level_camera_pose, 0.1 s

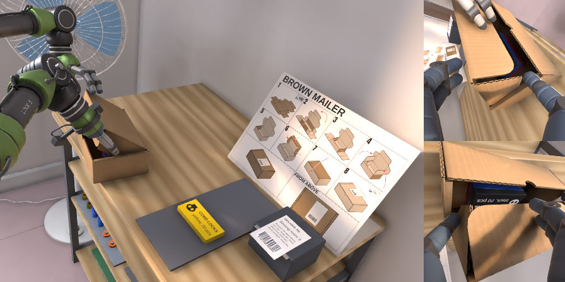R -200 550 769, 14 79 59, -79 -27 55, 94, tips 0 -54 146, 12 53 147, -12 63 146. L -274 527 907, 63 51 -58, -55 83 13, 81, tips 0 48 146, 12 -49 146, -12 -50 147. Base. Camera 1433, 9 56 83, 99 -15 0
R450638442514579559421473555094t500500500i500500500m500500500 L432632477563551442445583513081t500500500i500500500m500500500 B500500500

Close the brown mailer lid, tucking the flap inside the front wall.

R451639442514580558423472557087t500502500i500497500m500489502 L432634477564551442446583513106t500526495
